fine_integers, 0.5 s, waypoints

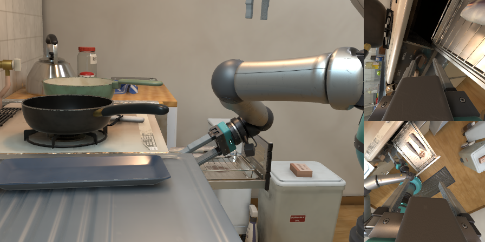R 438 -190 1109, 0 0 -100, 0 -100 0, 80. L 487 57 731, 58 65 -49, 5 -63 -78, 45. Camera -108 885 1061, 58 -79 -21, -80 -60 4
43753,-19020,110900,31413,6,0,8000,48747,5686,73122,-21481,2709,-7114,4543

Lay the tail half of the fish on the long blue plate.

43754,-19043,110895,31415,4,1,8000,50823,-824,75199,-25409,-2580,-6878,5536
